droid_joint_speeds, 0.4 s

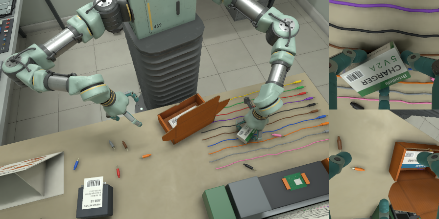R joints 83 73 -80 125 130 -96 4, 372 -285 205, 0 31 -95, 25 92 30, 107, tips 0 -62 146, 53 31 146, -53 30 146. L joints 80 26 -101 72 111 -86 5, 581 174 34, 0 0 -100, -40 92 0, 59, tips 0 36 146, 33 -19 146, -33 -19 146. Torso joints 400. Base. Camera 814 -277 944, -47 14 -87, 40 91 -7

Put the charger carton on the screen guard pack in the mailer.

[0.00, 0.00, 0.00, 0.00, 0.00, 0.00, 0.00, 0.25, 0.000, 0.000, 0.000, 0.000, 0.000, 0.000, 0.000, 0.000, 0.000, 0.26, 0.16, -0.01, 0.37, 0.20, -0.20, 0.24, 0.69, 0.000, 0.000, 0.000, -0.003, -0.002, 0.000, 0.000, 0.000, 0.000, 0.000, 0.000, 0.000, 0.000]
